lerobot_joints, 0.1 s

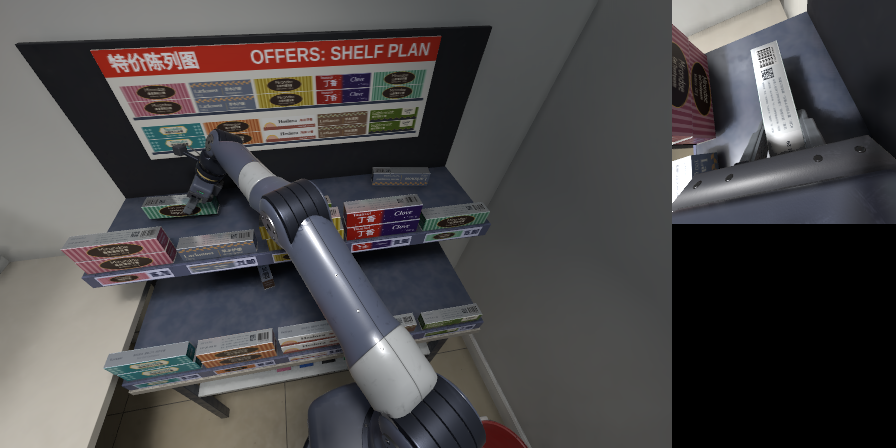R joints -27 69 22 35 70 114, 663 448 325, 5 64 -77, 100 -6 1, 41. Torso joints 579. Base. Head -10 46. Camera 22 142 840, 69 -12 -72, -17 -99 0
{"j1.pos": -27.2, "j2.pos": 68.6, "j3.pos": 21.5, "j4.pos": 35.4, "j5.pos": 70.2, "j6.pos": 114.1, "grip.pos": 37, "t1.pos": 578.7, "forward.pos": 0.0, "left.pos": 0.0, "turn_left.pos": 0.0, "pan.pos": -9.8, "tilt.pos": 45.8}

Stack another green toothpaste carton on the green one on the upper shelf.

{"j1.pos": -24.7, "j2.pos": 63.3, "j3.pos": 26.1, "j4.pos": 35.3, "j5.pos": 75.7, "j6.pos": 105.3, "grip.pos": 28, "t1.pos": 578.9, "forward.pos": 0.0, "left.pos": 0.1, "turn_left.pos": 0.0, "pan.pos": -9.7, "tilt.pos": 45.8}
